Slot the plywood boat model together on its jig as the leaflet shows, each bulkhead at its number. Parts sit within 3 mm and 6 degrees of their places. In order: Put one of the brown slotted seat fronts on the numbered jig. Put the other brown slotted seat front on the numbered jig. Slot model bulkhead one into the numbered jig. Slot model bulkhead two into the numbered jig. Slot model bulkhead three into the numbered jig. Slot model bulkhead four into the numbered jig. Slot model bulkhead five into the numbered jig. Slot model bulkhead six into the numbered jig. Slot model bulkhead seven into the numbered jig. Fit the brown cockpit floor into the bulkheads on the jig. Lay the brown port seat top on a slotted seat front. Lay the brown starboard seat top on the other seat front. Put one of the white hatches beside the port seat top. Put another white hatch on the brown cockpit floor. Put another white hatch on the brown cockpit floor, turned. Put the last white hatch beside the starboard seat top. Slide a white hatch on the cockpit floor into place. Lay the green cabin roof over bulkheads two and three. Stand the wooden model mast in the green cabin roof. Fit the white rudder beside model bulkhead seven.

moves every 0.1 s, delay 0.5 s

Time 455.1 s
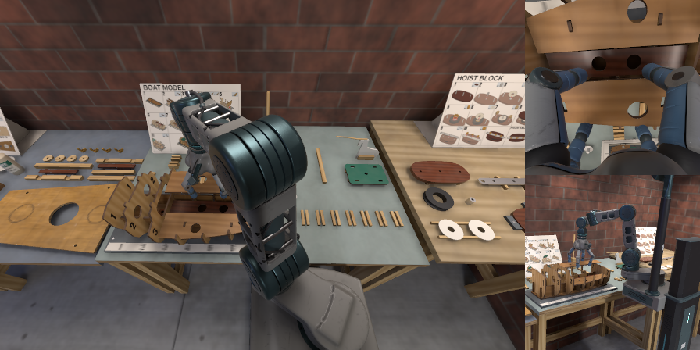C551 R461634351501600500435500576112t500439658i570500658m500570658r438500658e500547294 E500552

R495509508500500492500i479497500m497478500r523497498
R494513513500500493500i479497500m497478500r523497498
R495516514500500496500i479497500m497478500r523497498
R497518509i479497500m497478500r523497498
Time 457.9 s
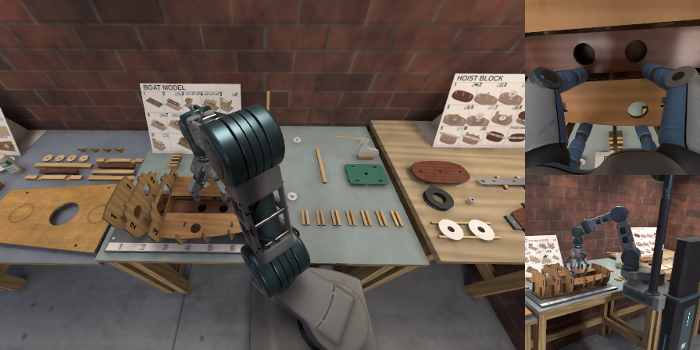C551 R459651357500600501435500576112t500439658i570500658m500570658r438500658e494551305 E500552

R501502500i481496500m496480500r523496497
R501503500i481496500m496480500r523496497
R500504500i481496500m496480500r523496498
Ri481496500m496480500r523496498
R500501500i481496500m495480500r523496498
Ri481496500m495480500r523496498
Ri481496500m495480500r523496498
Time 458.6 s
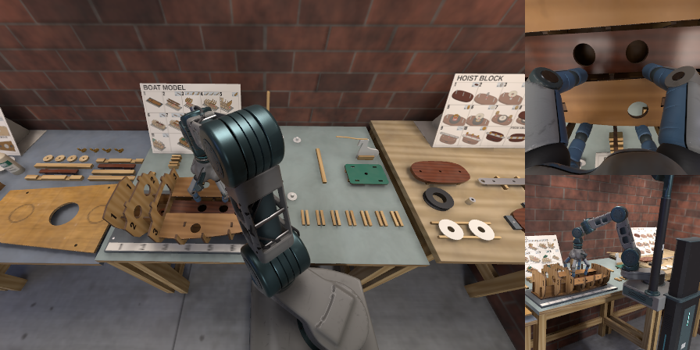C551 R459652357500600501435500576112t500439658i570500658m500570658r438500658e494551305 E500552

Ri481496500m495480500r523496498
Rt500511499i486497500m496485500r517497498
Rt500504500i495499500m499495500r506499500
Rt500499500i501500500m500501500r499500500
Rt500497500i503500500m500503500r497500500
Rt500495500i505500500m500505500r495500500
Rt500484500i512500500m500512500r486500500
Rt500484500i512500500m500512500r486500500
Rt500491500i505500500m500505500r491500500
R500498500t500499500i497500500m500497500r498500500
R500488500i494500500m500493500
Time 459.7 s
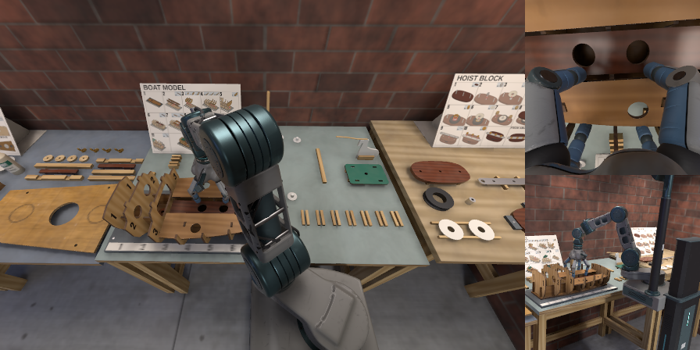C551 R459652357500600501435500576119t500436657i573500658m500573658r434500658e494551305 E500552

R500479500
R501483500
hold
hold
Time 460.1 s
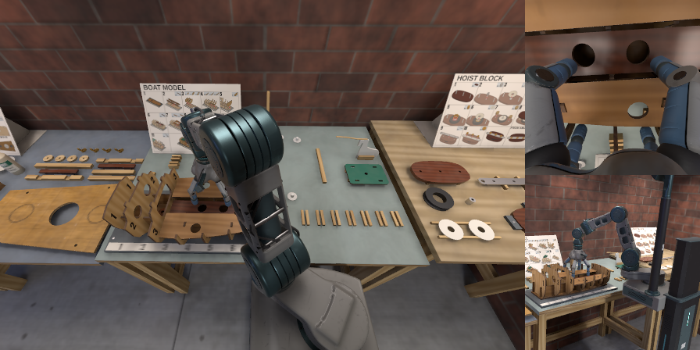C551 R459652357500600501435500576141t500422658i581500658m500582658r423500658e494551305 E500552

hold
hold
R502497508t500511500i489500500m500489500r511500500
R506494516
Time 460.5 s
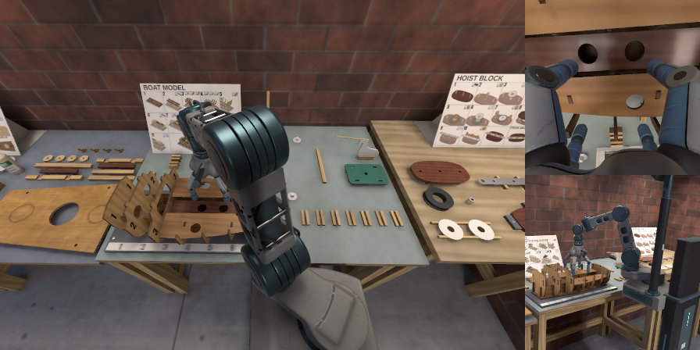C551 R459646357500600501435499576134t500423658i577500658m500576658r423500658e496550303 E500552

R515487518t500511500i489500500m500489500r510500500
R524481516500499501500t500511500i489500500m500489500r510500500
R533476512501498501500t500511500i489500500m500489500r511500500
R540476509t500511500i489500500m500489500r511500500
R544479506t500512500i489500500m500489500r511500500
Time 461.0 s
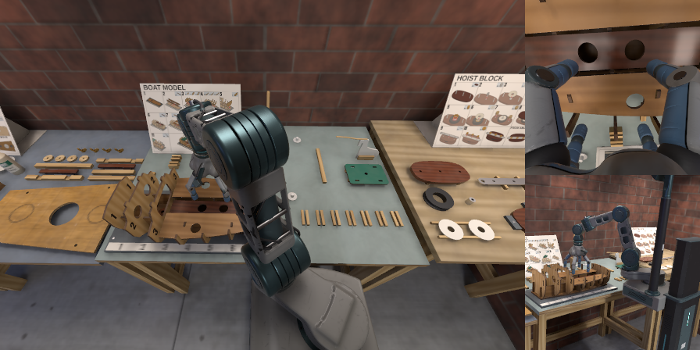C551 R460645360500600501435499576125t500428658i573500658m500572658r428500658e496550305 E500552

R547484504500499499500t500512500i488500500m500488500r512500500
R549489503t500512500i488500500m500488500r512500500
R550493502499499499500t500513500i487500500m500487500r513500500e516497491
R550499500499499500500t500513499i487500499m500487499r513500499
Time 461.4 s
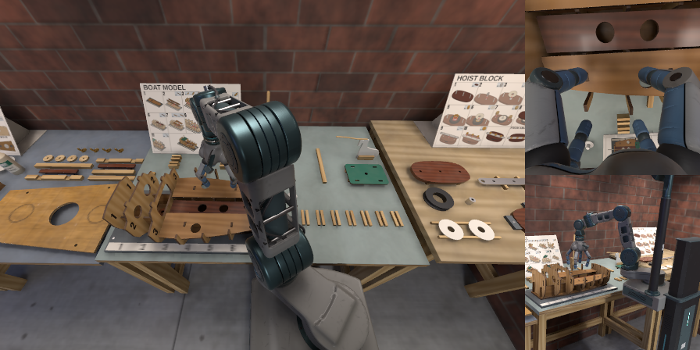C551 R471637366499600502433498574098t500442658i559500658m500559658r440500658e504548304 E500552

R549504498t500513499i487500499m500487499r513500499
R549510497500499499500t500513500i487500500m500487500r513500500
R547516496t500512500i488500500m500488500r512500500
R543523493499499499500t500507500i488500500m500488500r512500500
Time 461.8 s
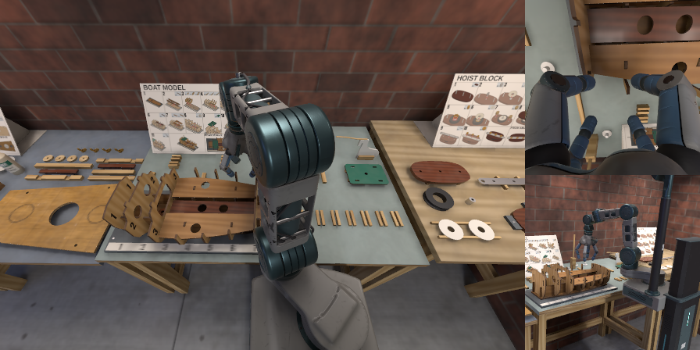C551 R490631367499600502432498574071t500456658i546500658m500546658r453500658e513546300 E500552

R539528491t500505500i495500500m500495500r506500500
R536533490499499499500t500503500i495500500m500495500r506500500
R531533490t500502499i498500499m500498499r503500499
R520522492t500506497i490500496m500490496r510500496
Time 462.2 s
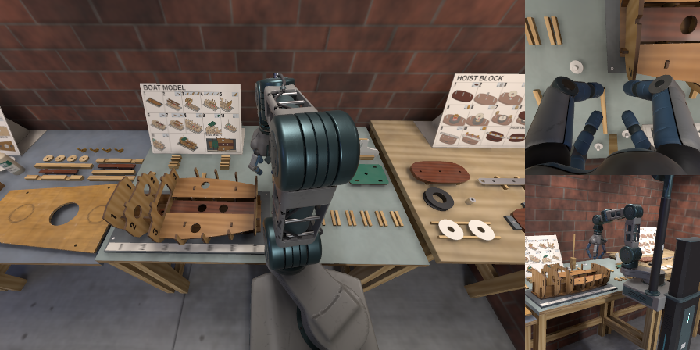C551 R511634367499600502431498572040t500473658i532500657m500531658r468500658e519546298 E500552

R509509496t500502499i497500498m500497498r504500498
Rt500505498i492500496m500491496r509500496
Rt500508496i488500494m500488494r512500494
Rt500509496i487500494m500487494r513500494
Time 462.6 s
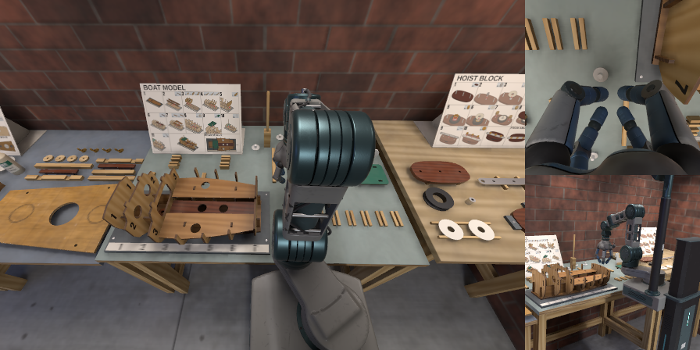C551 R527646363500600500430500571024t500479657i523500658m500523658r477500658e523546301 E500552

Rt500505498i491500496m500492496r508500496
Rt500493503i508500504m500508504r492500504
Rt500492504i509500505m500509505r491500505
Ri508500505
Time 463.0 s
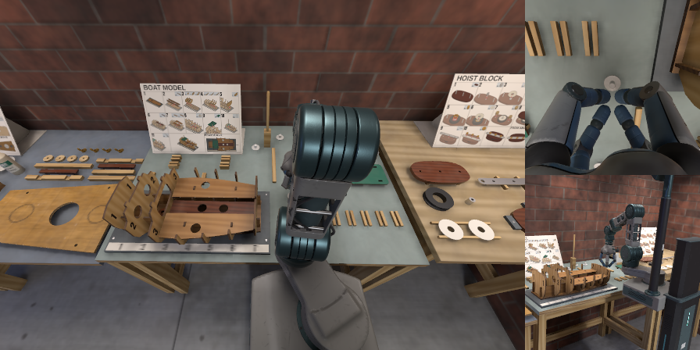C551 R531650362500600500430500571013t500484655i516500654m500516654r484500654e524546301 E500552

hold
Rr498500501
hold
R500509500
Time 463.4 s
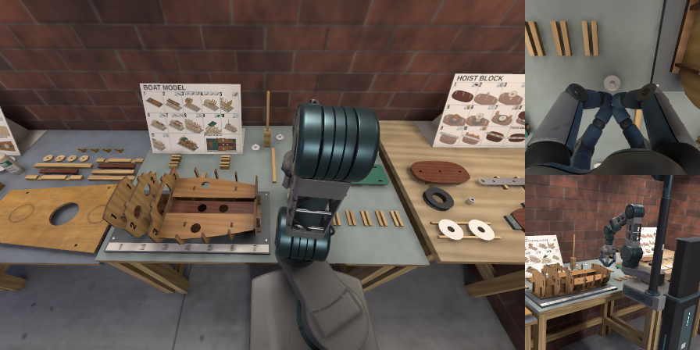C551 R531650362500600500430500571009t500485655i513500653m500513654r487500654e524546301 E500552

R500526500
R501538500
R501539500
R500530500
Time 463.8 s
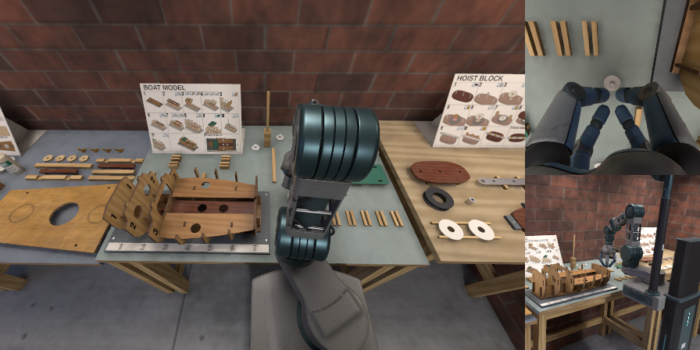C551 R531650362500600500430500571020t500481657i520500658m500519657r481500657e524546301 E500552

R500516500
R500506500
hold
hold
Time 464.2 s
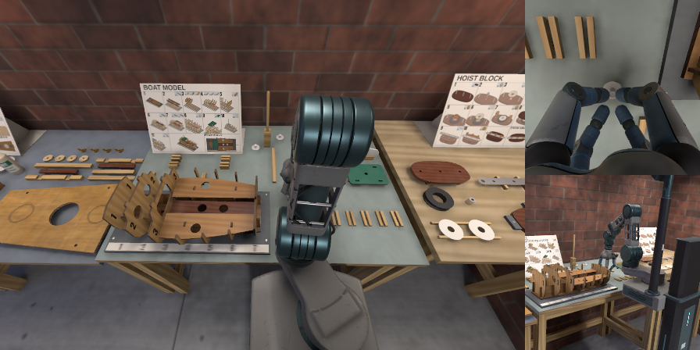C551 R531664362500600500430500572020t500481657i520500658m500520657r480500657e525547311 E500552

hold
Rt500504500i495500500m500496500r505500500
hold
Rt500504500i495500500m500496500
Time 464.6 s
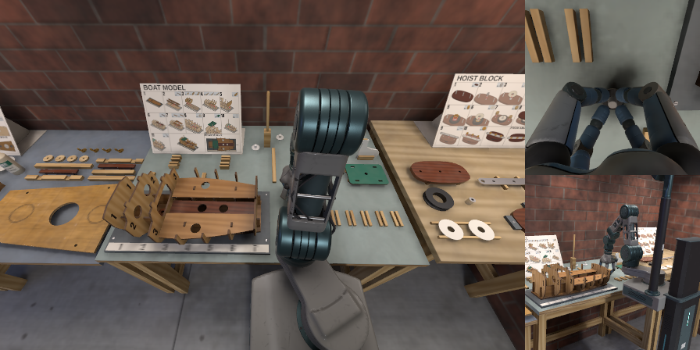C551 R531668362500600500430500572020t500480657i520500658m500520657r480500657e526548315 E500552

Rt500502499i495500498m500497499r504500498
Rt500503497i491500495m500494496r508500495
Rt500502498
R500496500t500504498i491500496m500493497r508500497
R500485500t500505499
R498476499t500505498i492500496m500492497r508500497
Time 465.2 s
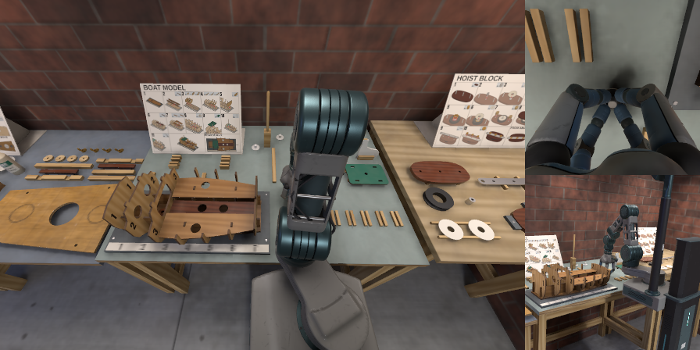C551 R531668362500600500430500571013t500484657i518500659m500516657r482500658e526548315 E500552

R492472498500502500500t500506498i491500496m500491496r509500496
R485469497499505500500t500506497i489500495m500490495r511500495
R477467495499507500500t500507497i488500494m500489494r512500494e484498471
R472463492500508500500t500508496i487500493m500487493r513500493
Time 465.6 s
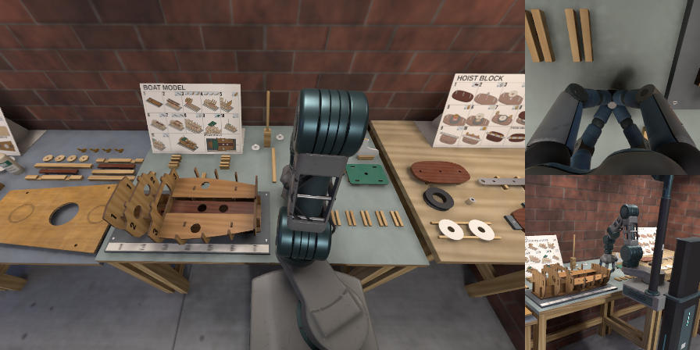C551 R531666362500600500430500571010t500485656i514500657m500514656r485500657e526547312 E500552

R468460489500510500500i486500492r514500492
R466459487500511500500t500509495i485500491m500485492r515500492
R464461484500511500500
R459466481500510500500
